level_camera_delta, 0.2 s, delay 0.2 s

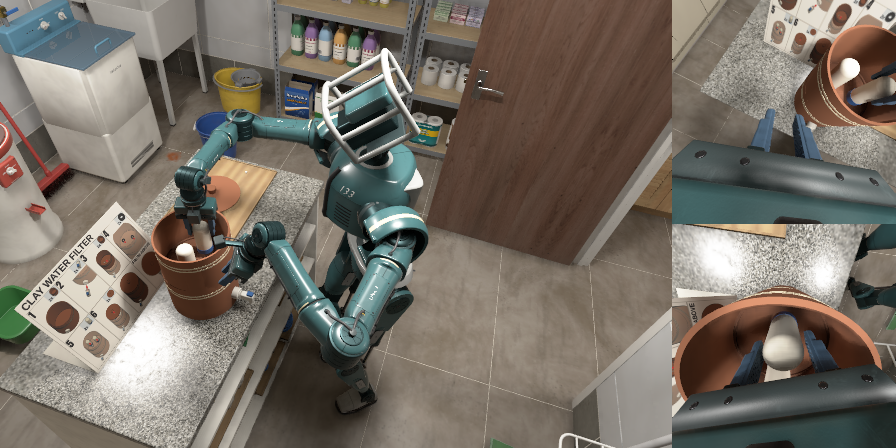R -350 1051 932, -1 100 0, 100 1 3, 55. L -230 964 704, -57 82 3, 5 0 100, 26. Base. Camera 2116, 4 73 68, 100 -5 0

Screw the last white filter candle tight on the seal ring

R500500500500453500500 L500500500
